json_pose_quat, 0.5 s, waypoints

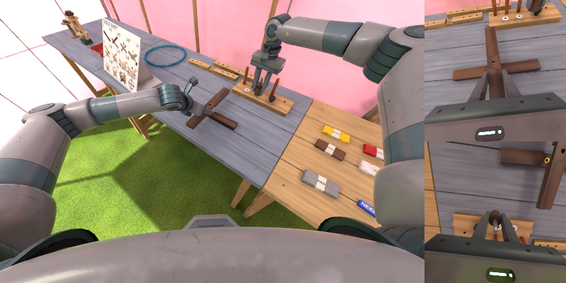R 733 -256 116, 0 1 -100, 67 74 1, 33. L 656 12 72, 53 -40 -74, -61 -80 0, 40. Base. Camera 128 -3 581, 56 -2 -83, -4 -100 0
{"right": {"position": [0.733, -0.256, 0.116], "rotation": [0.001, -0.357, -0.934, -0.004], "gripper": 0.033}, "left": {"position": [0.656, 0.012, 0.072], "rotation": [0.114, 0.884, -0.299, 0.340], "gripper": 0.040}, "base": [0.000, 0.000, 0.000]}

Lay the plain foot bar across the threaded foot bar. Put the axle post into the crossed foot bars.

{"right": {"gripper": 0.023}, "left": {"position": [0.658, 0.014, 0.062], "rotation": [0.113, 0.884, -0.298, 0.342], "gripper": 0.029}}
